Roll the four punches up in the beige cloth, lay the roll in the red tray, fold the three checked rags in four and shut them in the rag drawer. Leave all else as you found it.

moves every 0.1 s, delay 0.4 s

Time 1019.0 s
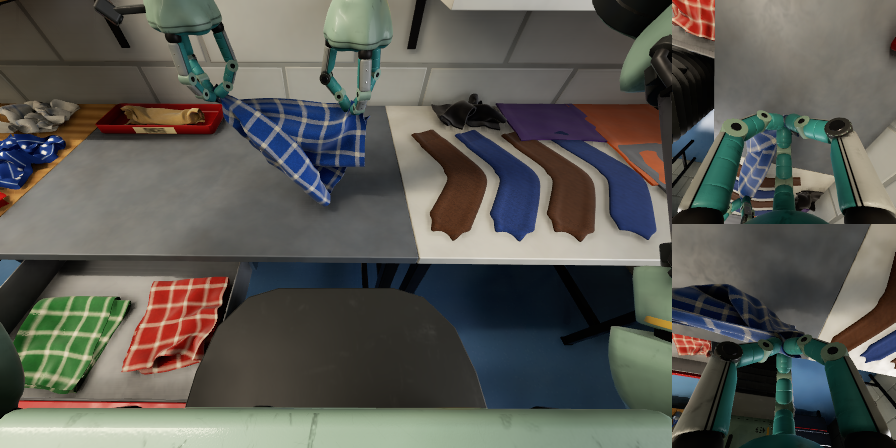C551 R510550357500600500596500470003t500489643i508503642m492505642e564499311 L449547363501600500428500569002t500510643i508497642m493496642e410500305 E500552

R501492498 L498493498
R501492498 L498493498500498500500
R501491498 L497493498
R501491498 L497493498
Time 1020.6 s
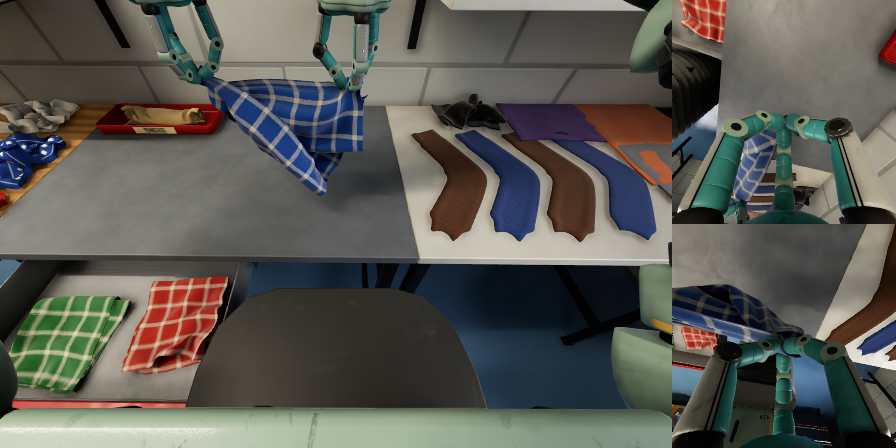C551 R508541355500600500596500470003t500488644i508503642m492504642e559494308 L447540361500600500425500566002t500510643i508497642m493496642e411496302 E500552

R502492498 L498492498
R501492498 L497492498
R501491498 L497492498500499501500
R501491498 L497492498
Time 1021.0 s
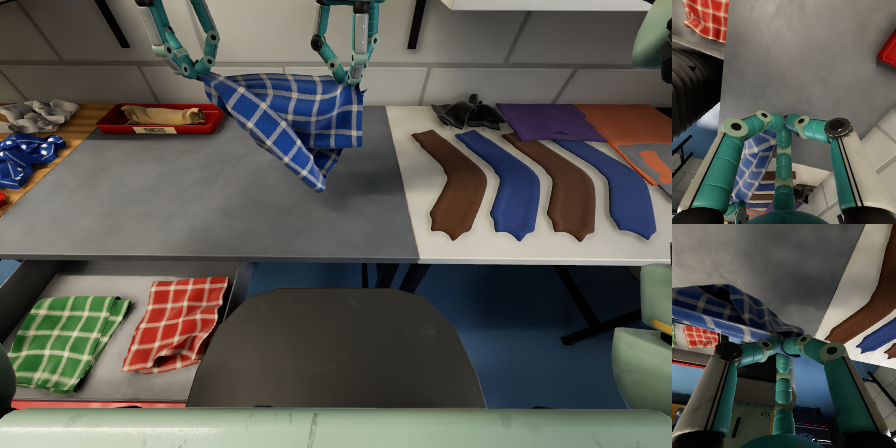C551 R507538355500600500596500470003t500488644i508503642m492504642e558493308 L446537361501600500425501566002t500510643i508497642m493496642e411495301 E500552

R501491498 L498492498
R501492498 L498492498
R502492498 L498492498501499501500
R502492498 L498492498
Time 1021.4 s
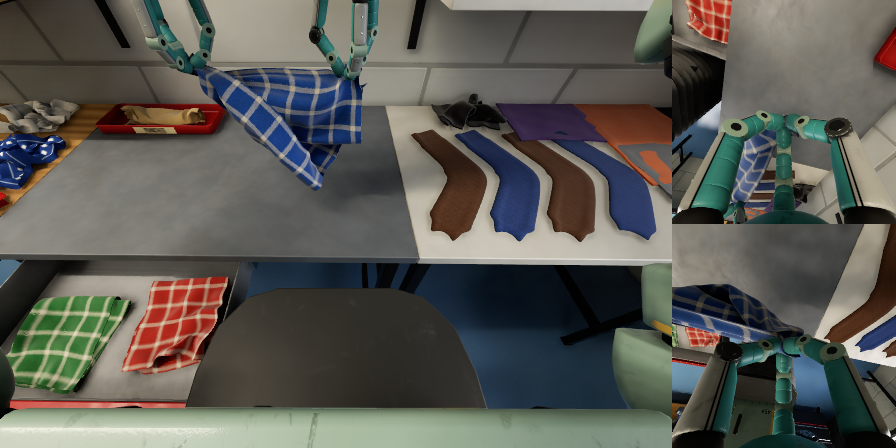C551 R507536355500600500596500470003t500488644i508503642m492504642e557492307 L445535360500600500424501565002t500510643i508497642m493496643e412494301 E500552

R502492498 L498492498
R501492498 L498492498500499500500
R501491499 L498492498
R501491499 L498492498
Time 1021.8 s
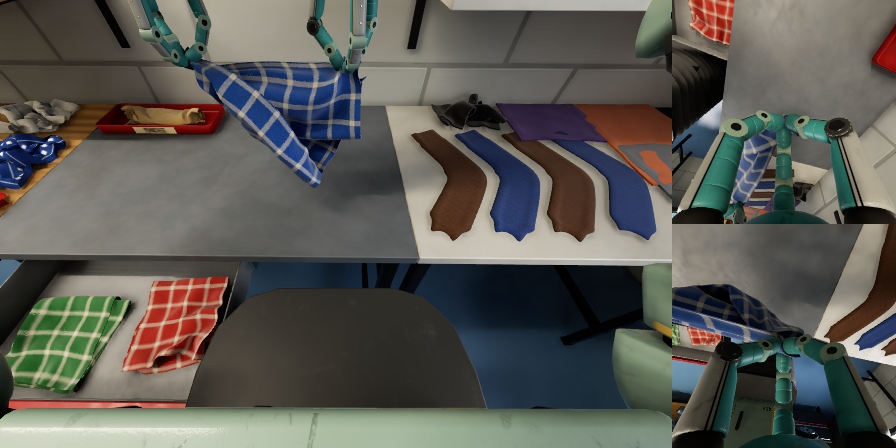C551 R506533355500600500596500470003t500488644i508503642m492504642e555491306 L445533360500600500424500565002t500510643i508497642m493496643e413493300 E500552

R502492498 L498492498500499501500
R502492498 L498492497
R502492498 L498492497
R502491498 L498492498
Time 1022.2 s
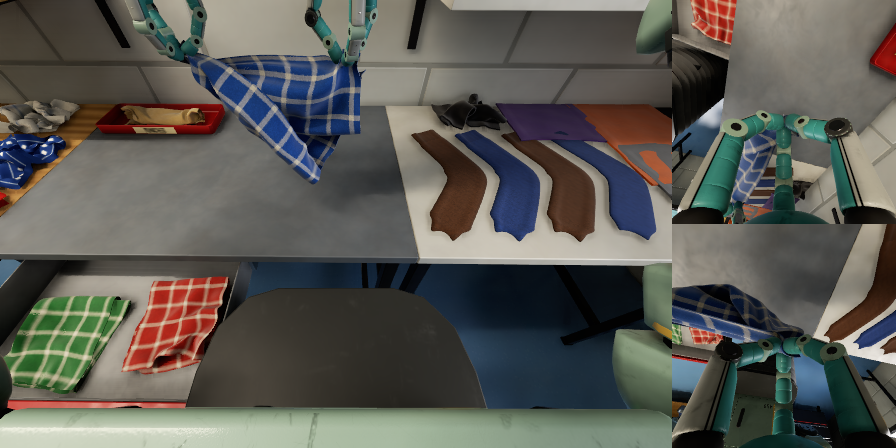C551 R506531354500600500596500470003t500488644i508503642m492504642e553490305 L444531360501600500423501564002t500510643i508497642m493496643e413492299 E500552

R501491498 L498492498
R501491498 L498491498
R502492498 L498491498
R502492498 L498491498
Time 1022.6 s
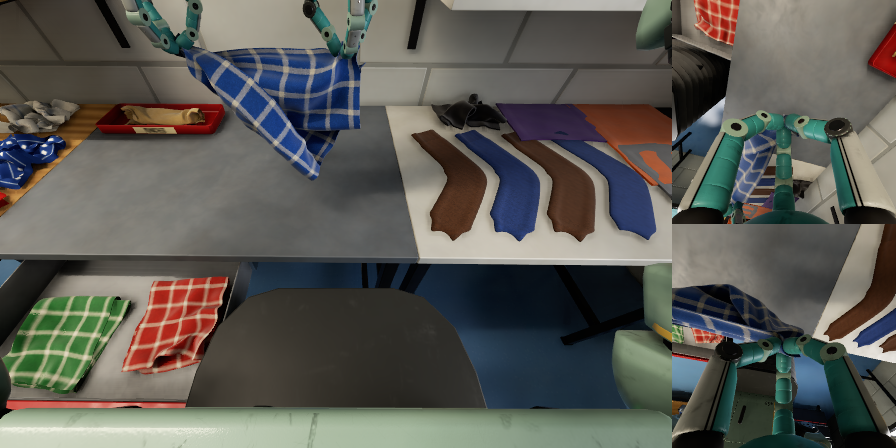C551 R505528354500600500596500470003t500488644i508503642m492504642e552489304 L444528359501600500423501564002t500510643i508497642m493496643e414490298 E500552

R502492499 L498492498
R502492498 L498492498
R502492498 L498492498500499501500
R502492498 L498492498
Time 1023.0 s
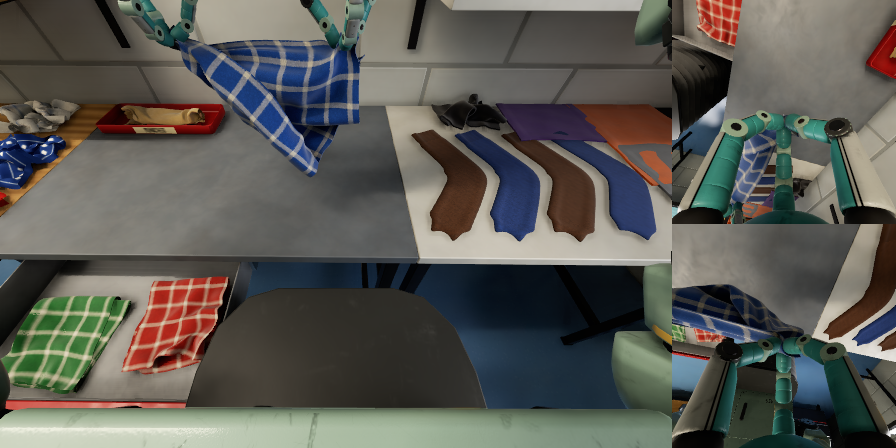C551 R505526354500600500596500470003t500488644i508503642m492504642e550488303 L443526359501600500423501564002t500510643i508497642m493495643e415489298 E500552

R502492499 L498491498
R503492499 L499491498
R502492499 L499491498
R502492498 L499492498
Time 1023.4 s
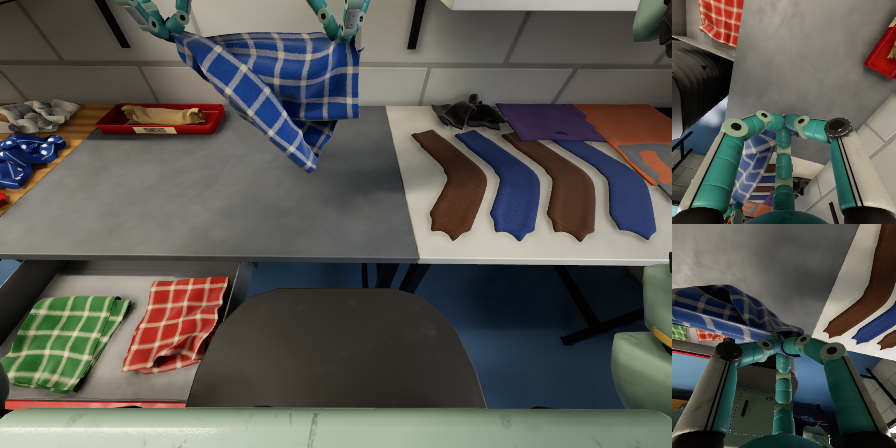C551 R505524354500600500596500471003t500488644i508503642m492504642e548487302 L443524359501600500423501563002t500510643i508497642m493495643e417488297 E500552

R502492498500500499500 L498492498
R502492498 L498492498
R502493498 L498492498
R503495499 L499494498
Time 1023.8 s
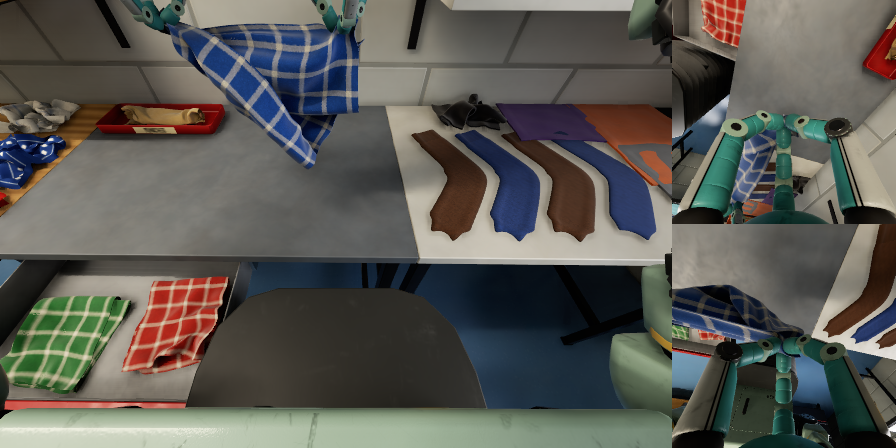C551 R504521353500600500596500470003t500488644i508503642m492504642e546487302 L443521358501600500423501563002t500510643i508497642m493495643e418487297 E500552

R503497499
hold
hold
hold
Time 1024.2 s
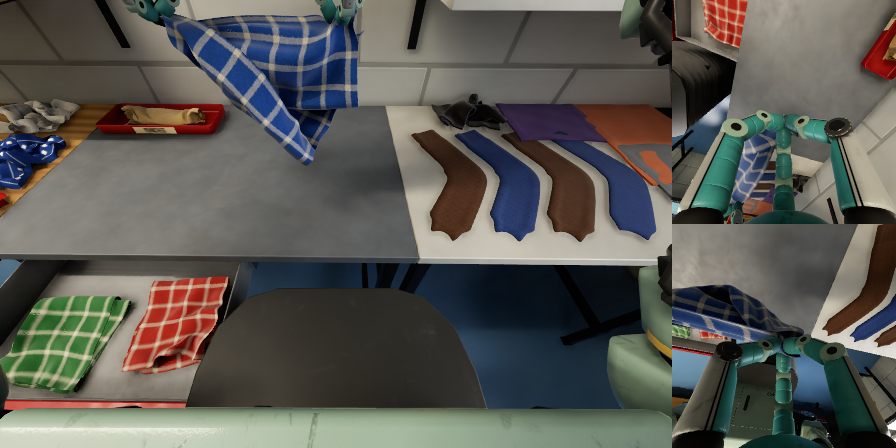C551 R504519353500600499596500471003t500488644i508503642m492504642e543487301 L442519358501600500422501563002t500510643i508497642m493495643e420486296 E500552

E501497
E510479
E524451
E537425
E542416
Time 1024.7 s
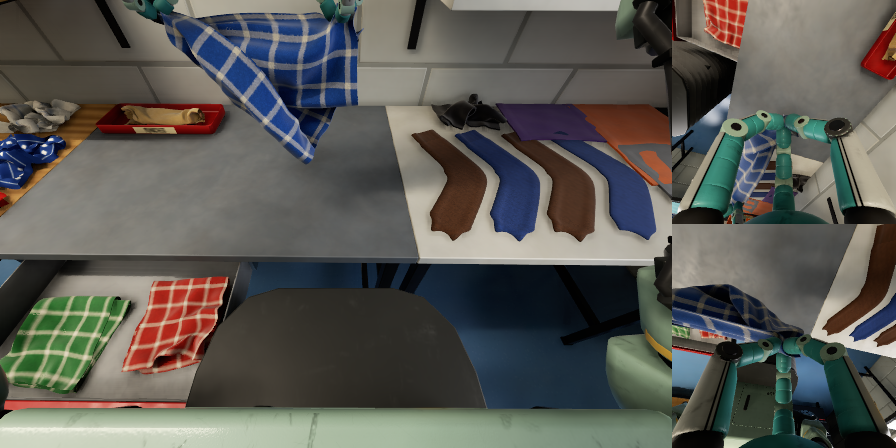C551 R504519353500600499596499471003t500488644i508503642m492504642e542487301 L442519358501600500422501563002t500510643i508497642m493495643e420485296 E500552

E535430
hold
hold
hold
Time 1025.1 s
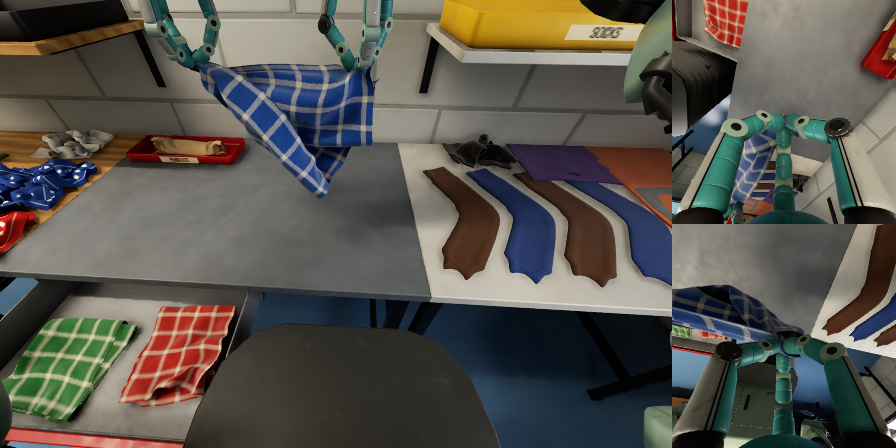C545 R509522351500600500594499467003t500488644i508503642m492504642e545490297 L448522359501600500425501566002t500510643i508497642m493495643e422488298 E506540

hold
hold
hold
hold
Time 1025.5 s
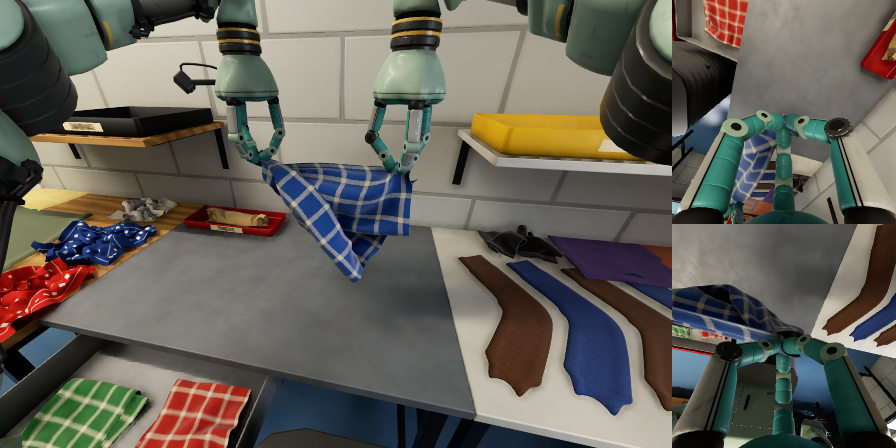C530 R524530344500600499588499453003t500488644i508503642m492504642e552498285 L464530360500600500436501577002t500510643i508497642m493495643e430496304 E511529

E497507
E486529
E471558
E460580
E459582
E469562
hold
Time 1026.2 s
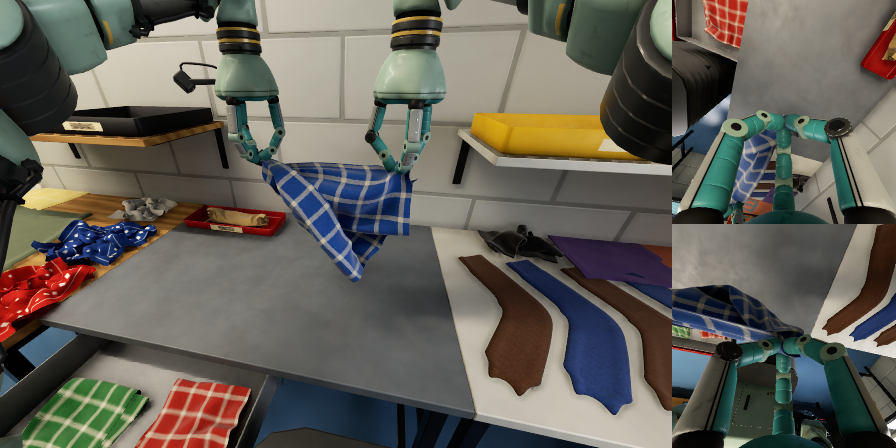C530 R524530344500600499588499453003t500488644i508503642m492504642e552498285 L464530360500600500436501577002t500510643i508497642m493495643e430496304 E510532

hold
hold
hold
hold
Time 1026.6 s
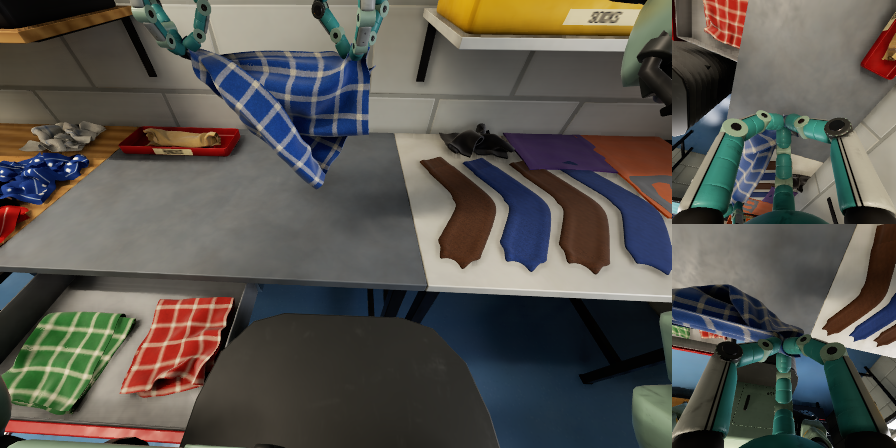C547 R507521352500600500595499468003t500488644i508503642m492504642e544489298 L446521358500600500424501565002t500510643i508497642m493495643e421488297 E501550

hold
R500500485 L497500485
R496501472 L495501472
R493502462 L493502462501500501500
R492504459501501500500 L493504460
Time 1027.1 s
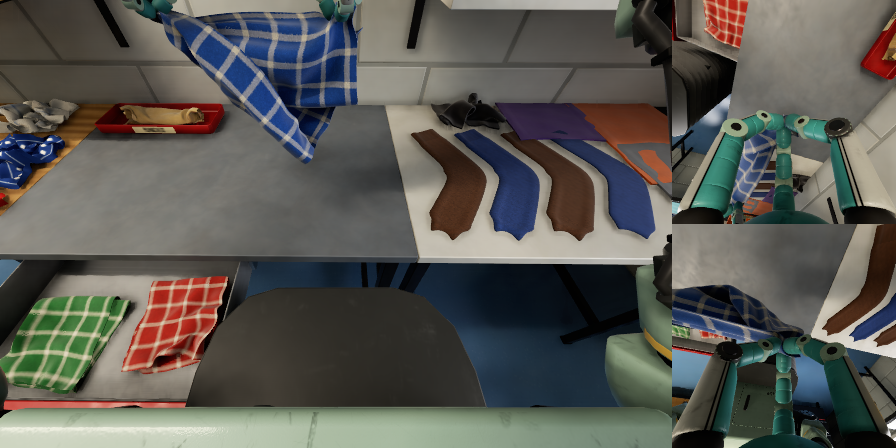C551 R504519353500600500596499471003t500488644i508503642m492504642e542487301 L442519358501600500422501563002t500510643i508497642m493495643e420485296 E500552

R493506464 L494506464
R495508472 L496508472
R498510481 L498510481
R500512489 L499512489
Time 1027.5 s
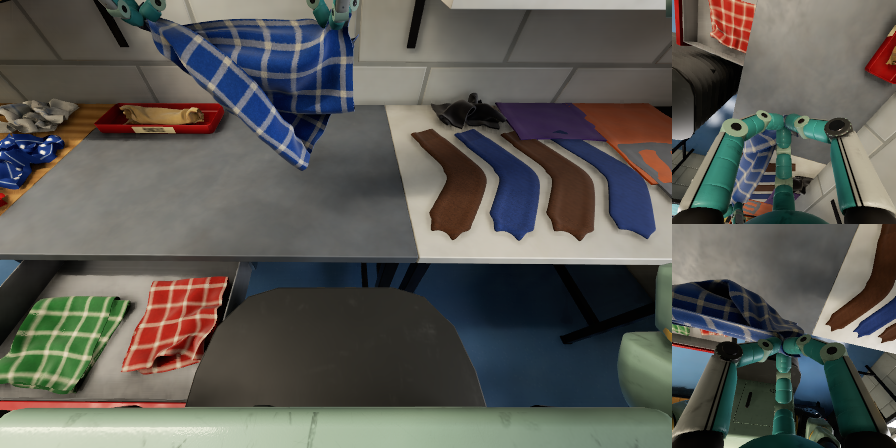C551 R501519344501600500596499471003t500488644i508503642m492504642e550483298 L440519348500600500422500563002t500510643i508497642m493496643e409485289 E500552

R501516494500500501500 L500515494
R501521497 L501519497
R501527498 L501524498
R501532499 L501528498
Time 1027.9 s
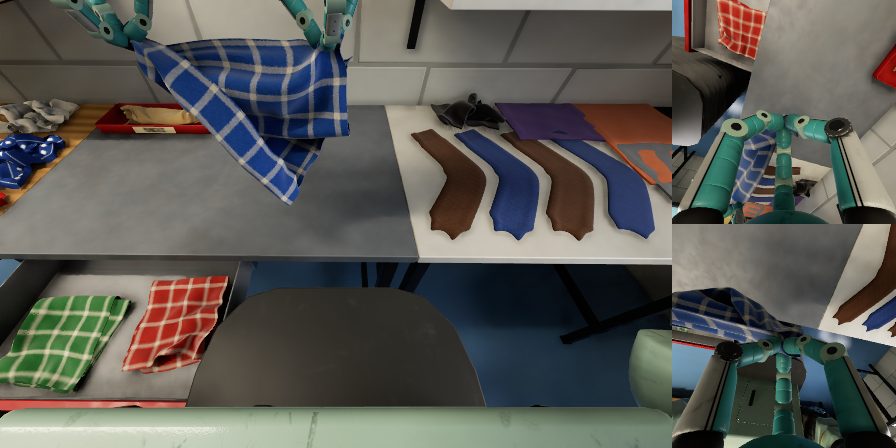C553 R498526334501600500596499471003t500488644i508503642m492504642e554486296 L437526338500600501422499562002t500510643i508497642m493496643e401490282 E500552

R501535499 L501531498
R502537499 L500533498
R502537498 L501532499
R502536498 L501532499
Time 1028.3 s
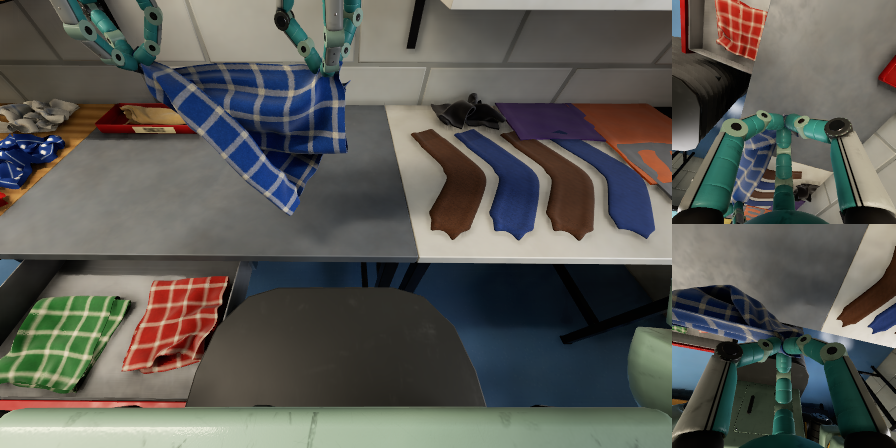C553 R498534333500600500596500471003t500488644i508503642m492504642e558489299 L437533337500600500422499562002t500510643i508497642m493496643e397494283 E500552

R502535499 L501530500
R502534500 L501529500
R502533501 L501528501
R502533501 L501528502
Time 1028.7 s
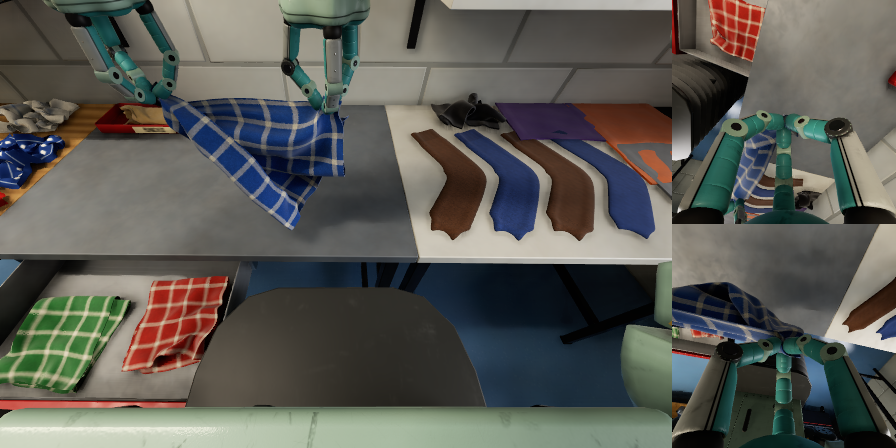C553 R498546333500600500596500471003t500488644i508503642m492504642e562495304 L437544337500600500422500562002t500510643i508497642m493496643e393500285 E500552

R502533502 L501527503
R502533504 L501527504
R502532504 L502527505
R502531505 L501526506
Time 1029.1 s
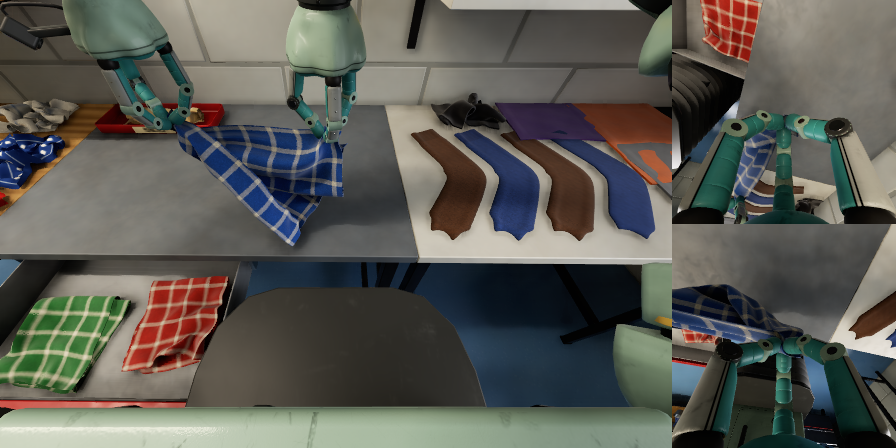C553 R498557334500600500596500471003t500488644i508503642m492504642e564501308 L437554338500600500422500562002t500510643i508497642m493496643e390505287 E500552

R502529506 L501526507
R503528508 L501525509
R503527511 L502524511
R503526514 L502523515
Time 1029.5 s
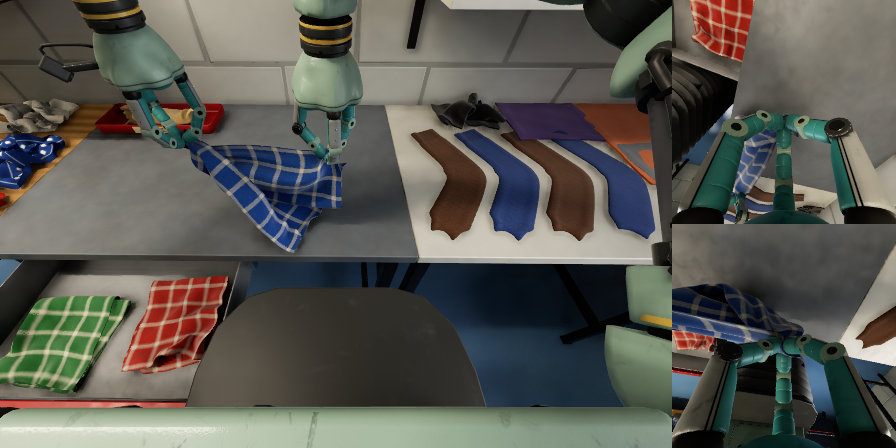C553 R498568335500600500596500471003t500488644i508503642m492504642e565507312 L438563339500600500422500562002t500510643i508497642m493496643e388510290 E500552

R503525519 L502522518
R504524521 L502522521
R504523523 L503521522
R504523524 L503521523
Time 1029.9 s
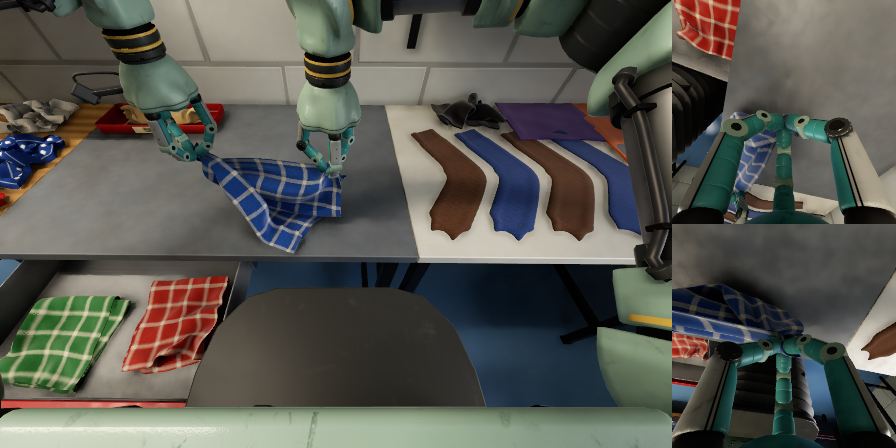C553 R498577339500600500596500471003t500488644i508503642m492504642e565513315 L438571343500600500422500562002t500510643i508497642m493496643e389515293 E500552

R504522524 L503521523
R504522524 L502521522
R504522523499500500500 L502521521
R504522523497500500500 L502521521
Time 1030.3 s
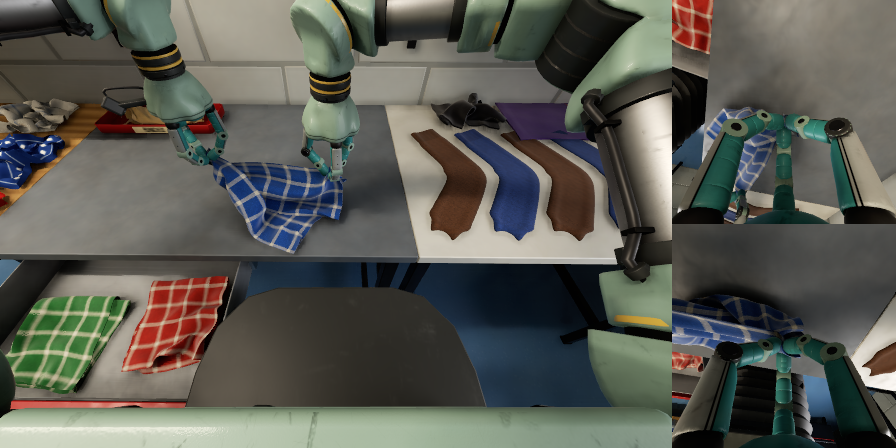C551 R500581349500600500595500470003t500488644i508503642m492504642e564515320 L440575354500600500422500563002t500510643i508497642m493496643e393516302 E500552

R503522523496500500500 L503521521
R504522523495500500500 L502521521
R504521523494500500500 L502521521
R504520522494500500500 L502519520
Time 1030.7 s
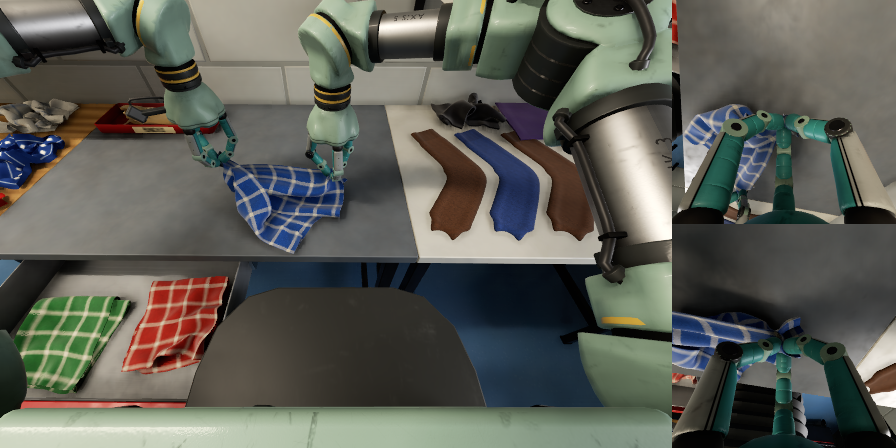C551 R501588357500600499596500470003t500488644i508503642m492504642e562521322 L441582361500600500422500563002t500510643i508497642m493496643e396520306 E500552

R503514516 L502514514
hold
R502502502499500500500
hold
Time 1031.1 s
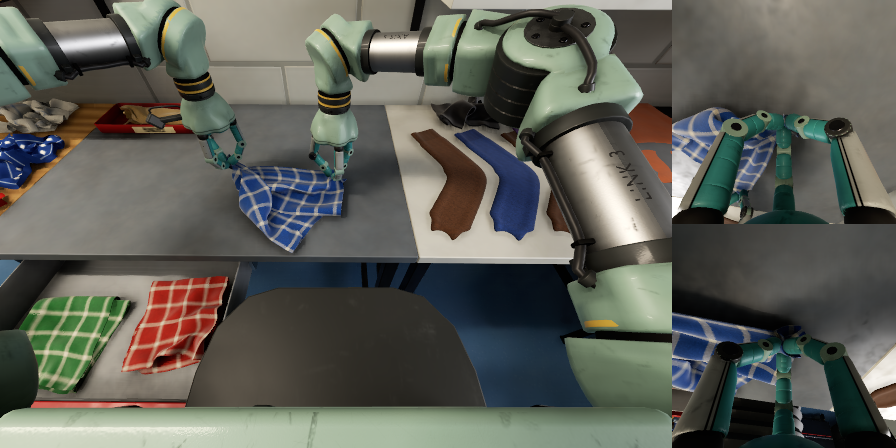C551 R502595365499600492596498470003t500488644i508503642m492504642e556527324 L441589368500600500422500563002t500510643i508497642m493496643e400524311 E500552

hold
hold
R502501500 Lt500482489i477512482m523513482
L501500499t500493496i489505493m511506493
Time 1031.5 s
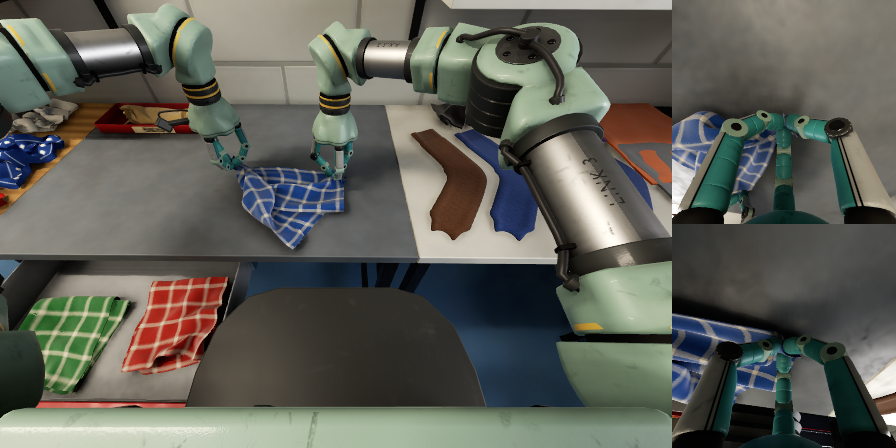C551 R502597367499599490596498471003t500488644i508503642m492504642e553529324 L442591370500600500422500563002t500510643i508497642m493496643e402526312 E500552

L501501499t500507502i505496502m494497502
L502501499t500510503i510493504m489494504
R502500500 Lt500515504i515490504m485491504
L503500499t500508502i510494503m490494503
L504499499t500507501i508495501m492495501
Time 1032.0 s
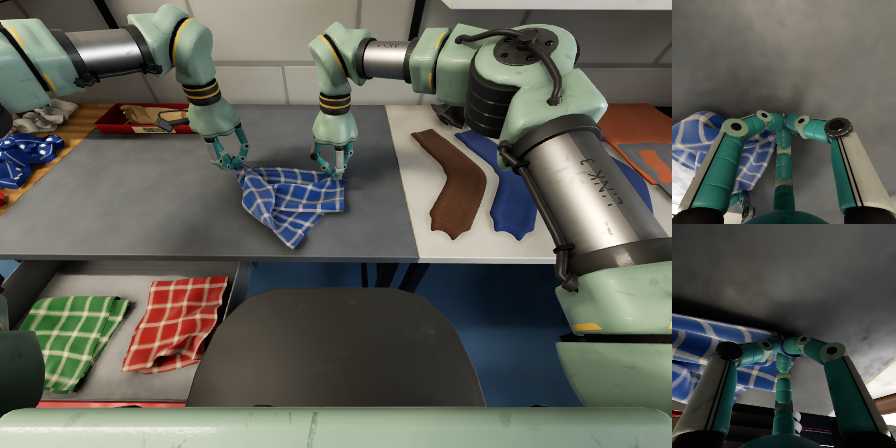C551 R502597367499599489596498471003t500489644i508503642m492504642e553530324 L442592370500600500422500563003t500511643i508497643m492496643e402526312 E500552

L505498498t500503500i503498500m497498500
L507492497t500504500i503498500m497498500
L510484494500499500500i502499500m498499500
R501499499499500501500 L516473490i502499500
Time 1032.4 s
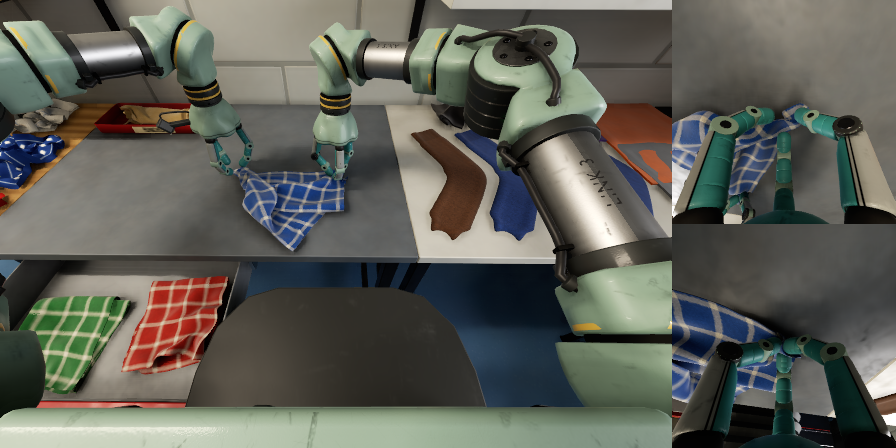C551 R502598368499599490596497470003t500489643i508503642m492505642e553530325 L442592370500600500422500563032t500524647i521488647m479488647e402526312 E500552

R501499499498500501500 L522465487500498500500t500502500i502499500m498499500
R501499498497500501500 L526466485500498500500
L528472484500497500500
R501500498498500500500 L528483484
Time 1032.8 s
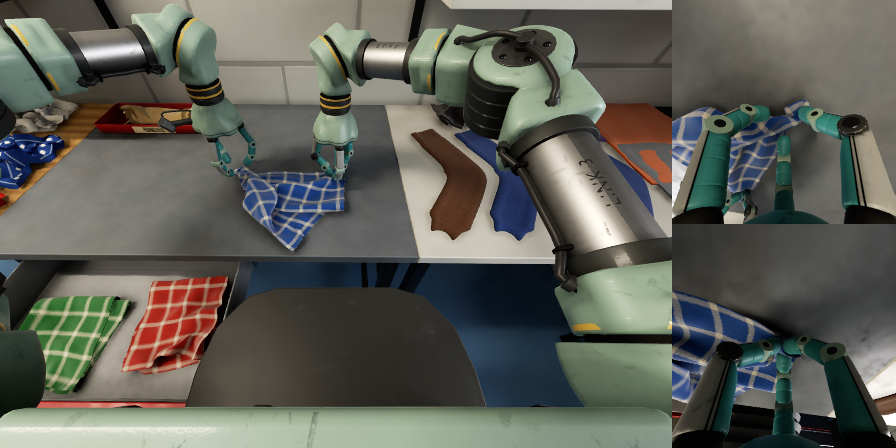C551 R502598368499599489596497470003t500489643i508503642m492505642e553530325 L444590369500600500422500563040t500528647i524486647m476486647e403524312 E500552

L528491484500498500500
R501499499499500500500 L529497484500498500500
R501499499499500500500 L529499484501498500500
L531500483
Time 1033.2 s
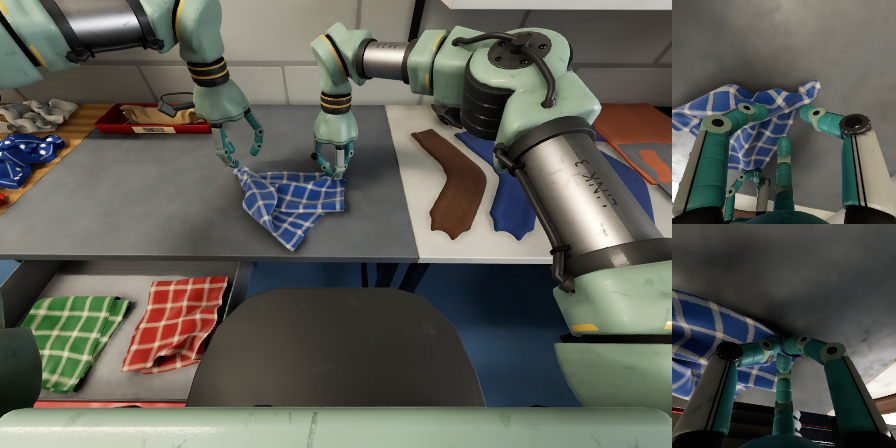C551 R502598368499599487596497471003t500489643i508503642m492505642e552531325 L452580365500600501420499561043t500530647i526485647m474485647e406518312 E500552

R501499498499500500500 L532500483502498500500
L533501483
R501499498499500500500 L533502483502498500500
L535503483503499500500
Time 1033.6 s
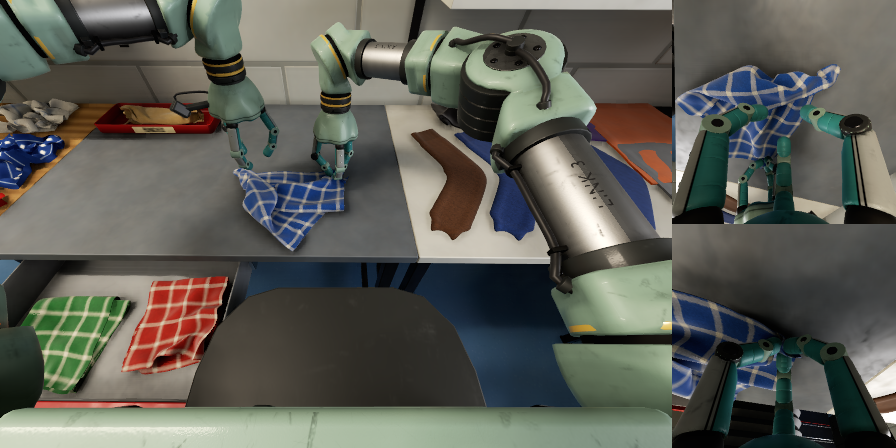C551 R502598368499599485596497471003t500489643i508503642m492505642e551531325 L461579360500600501419499559043t500530647i526485647m474485647e409517313 E500552

R501499499499500501500 L536503482503498500500
L538504481503499500500
L538505481503499499500
R501499499499500500500 L539508481504499499500
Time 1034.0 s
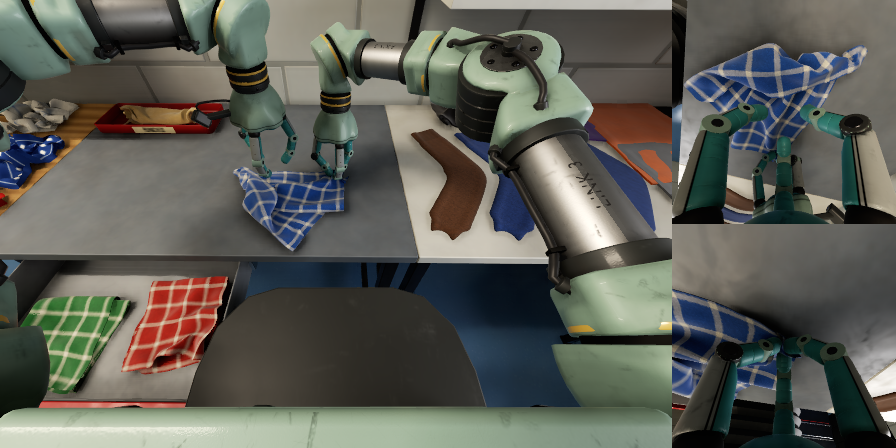C551 R502598368499599484596496471003t500489643i508503642m492505642e550531325 L471580355499600503418498557043t500530647i526485647m474485647e413517315 E500552

L540509481504499499500
L542511480504499500500
L541511482504499500500
L530508486503499500500
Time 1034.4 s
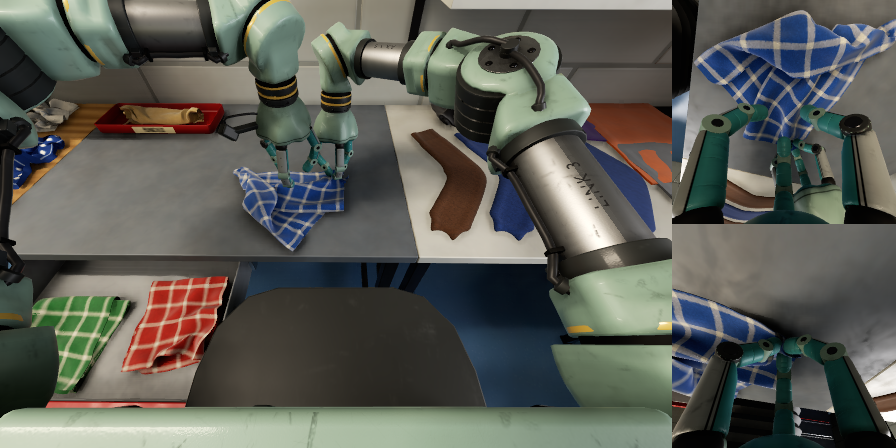C551 R502598368498599484596497471003t500489643i508503642m492505642e550531325 L483581349500600507417496556043t500530647i526485647m474485647e420518318 E500552

R501499498
L506501496
hold
hold
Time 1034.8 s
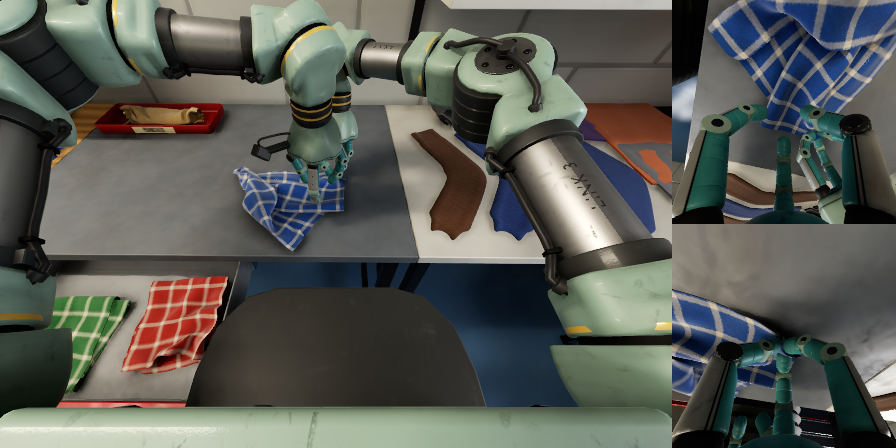C551 R502598368498598483596496471003t500489643i508503642m492505642e549532325 L497585343500599511417493555043t500530647i526485647m474485647e430519321 E500552

L500499499
hold
hold
R501499498
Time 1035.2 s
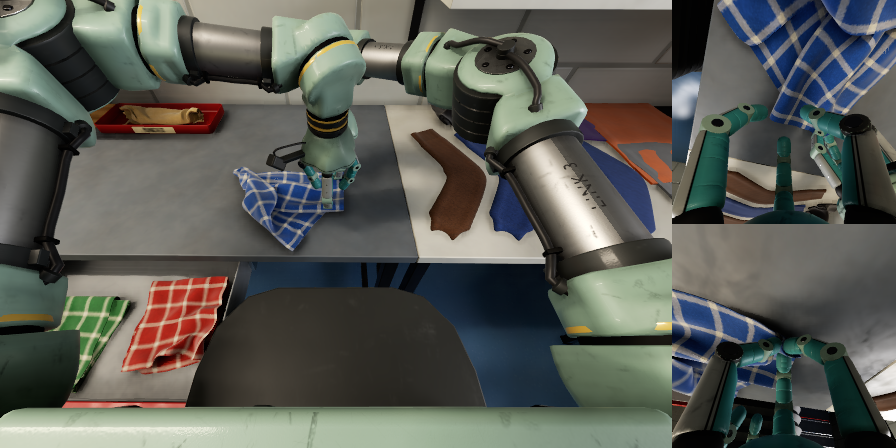C551 R502598368498598483596496471003t500489643i508503642m492505642e549532325 L499586342500599512416493554043t500530647i526485647m474485647e431520322 E500552

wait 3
L501507500499499500500
L501515501497498500500
L502522502495496499500
L502524502495496499500
L502525502495496499500
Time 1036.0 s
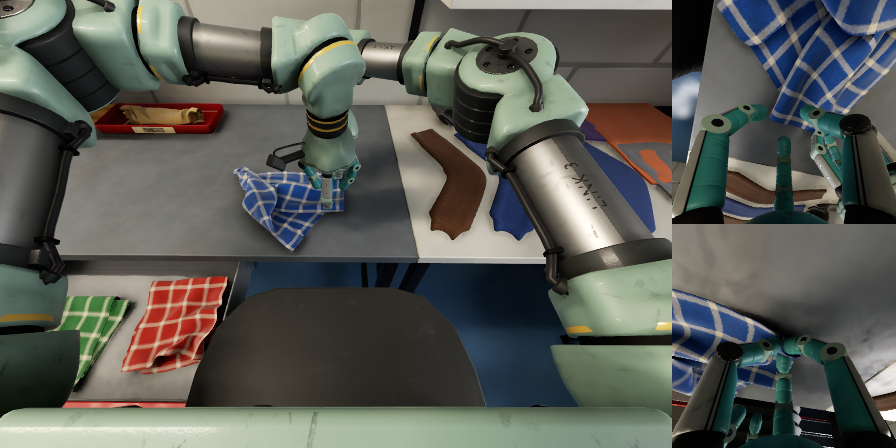C551 R502598368498599483596496471003t500489643i508503642m492505642e550531325 L499587342500599512416493554043t500530647i526485647m474485647e431520322 E500552

L502523501495496500500
L502516501496497500500
hold
hold
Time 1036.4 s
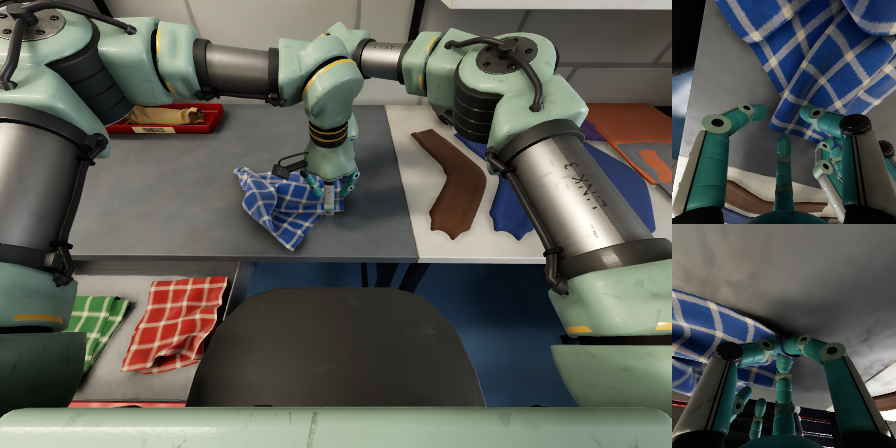C551 R502598368498598483596496471003t500489643i508503642m492505642e550531325 L499594343500600506414497551043t500530647i526485647m474485647e432526324 E500552

L500500499
hold
hold
hold
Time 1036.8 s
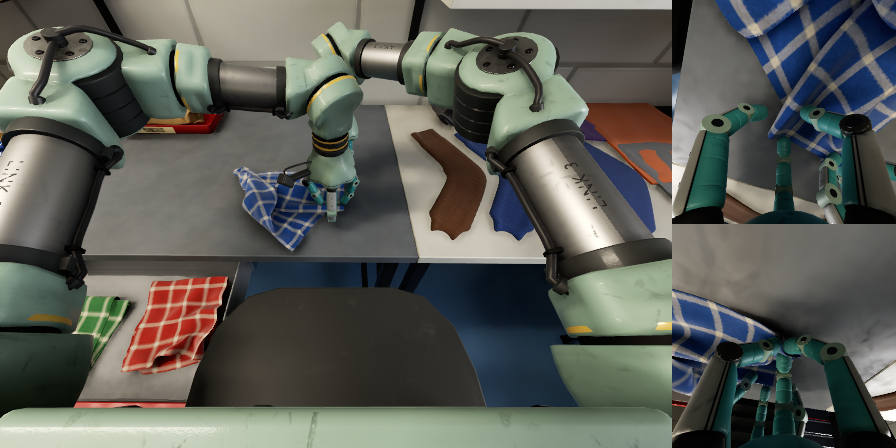C551 R502598367498598483596496471003t500489643i508503642m492505642e550531325 L500599343500600503413499549043t500530647i526485647m474485647e433530324 E500552

hold
L501499499
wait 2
L500500499
L500502499
L500504499
L500505499
L500505499
hold
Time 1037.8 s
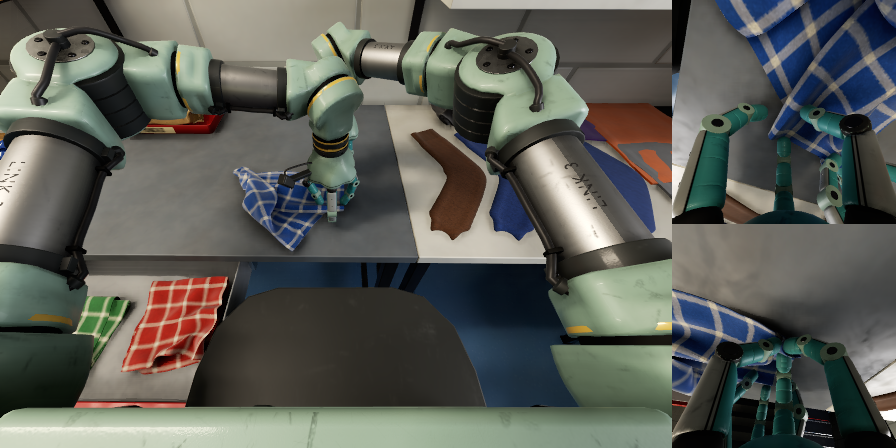C551 R502598368498598483596496471003t500489643i508503642m492505642e550531325 L500599343500600503413499549043t500530647i526485647m474485647e433530325 E500552

hold
L500504499
Lt500497500i496502499m504503499
L500503499t500491497i488507495m512507495
Lt500485494i481511491m519511491
